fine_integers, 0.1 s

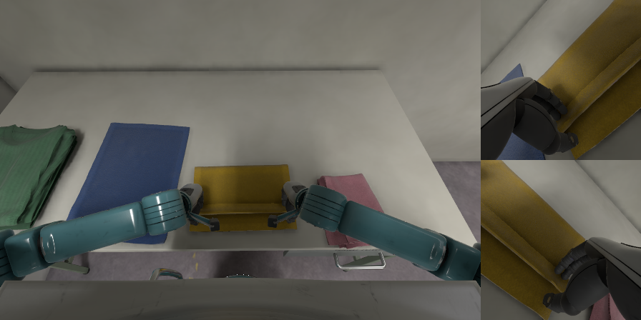R 330 -131 833, -17 0 -99, 99 0 -17, 35, tips 15 22 124, 21 72 125, 4 72 125. L 323 119 833, -17 0 -99, -99 0 16, 34, tips 15 -22 124, 21 -72 125, 4 -72 125. Base. Head 0 57. Camera 114 0 1426, 54 0 -84, 0 -100 0
33006,-13146,83291,-21285,-21383,1779,3544,1529,2171,12416,2114,7199,12504,411,7232,12465,32333,11854,83309,21302,-21379,-1752,3430,1468,-2221,12443,2098,-7150,12515,398,-7153,12512,0,0,0,1,9985

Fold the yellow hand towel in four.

32549,-13146,83301,-21095,-21192,2135,4400,1531,1744,12415,2113,7660,12504,412,7660,12466,31977,11854,83320,21111,-21188,-2108,4410,1471,-1712,12444,2097,-7577,12518,399,-7685,12515,7,1,0,1,9980
